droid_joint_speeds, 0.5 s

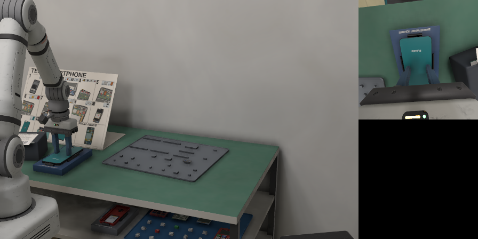R joints -14 22 125 0 33 12, 468 100 848, 0 0 -100, -4 100 0, 40. Torso joints 433. Base. Camera -952 -996 1539, 87 39 -31, 41 -91 -1

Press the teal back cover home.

[0.00, -0.08, 0.00, 0.00, 0.07, 0.00, 0.64, -0.001, 0.000, 0.000, 0.000]
